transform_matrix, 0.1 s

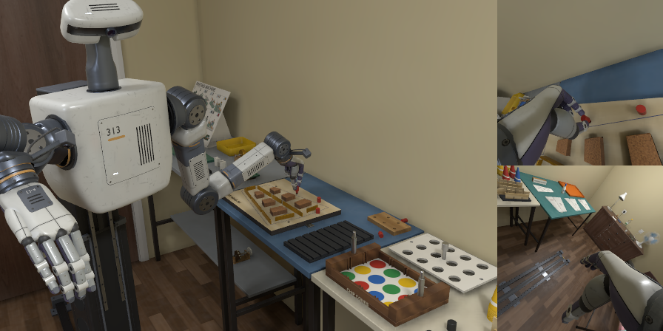R 445 -368 369, 0 0 -100, 100 0 0, 96, tips 15 -12 123, 21 106 124, 4 106 125, -13 107 122, -28 104 102. L 85 728 54, -1 5 -100, 16 -99 -5, 3, tips 15 -33 125, 16 -59 126, 7 -44 74, -10 -40 66, -21 -39 59. Base. Camera 1075 -665 751, -62 71 -34, 76 65 -5
right matrix: -0.001 1.000 0.000 0.445 1.000 0.001 0.000 -0.368 0.000 0.000 -1.000 0.369; gripper: 0.096; thumb: 0.015 -0.012 0.123; index: 0.021 0.106 0.124; middle: 0.004 0.106 0.125; ring: -0.013 0.107 0.122; little: -0.028 0.104 0.102
left matrix: 0.987 0.160 -0.008 0.085 0.161 -0.986 0.054 0.728 0.001 -0.055 -0.998 0.054; gripper: 0.003; thumb: 0.015 -0.033 0.125; index: 0.016 -0.059 0.126; middle: 0.007 -0.044 0.074; ring: -0.010 -0.040 0.066; little: -0.021 -0.039 0.059
base: 0.000 0.000 0.000

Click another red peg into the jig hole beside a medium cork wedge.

left matrix: 0.987 0.160 -0.008 0.084 0.160 -0.986 0.052 0.727 0.001 -0.053 -0.999 0.054; gripper: 0.000; thumb: 0.016 -0.040 0.122; index: 0.017 -0.052 0.123; middle: 0.007 -0.044 0.071; ring: -0.010 -0.040 0.063; little: -0.021 -0.039 0.057
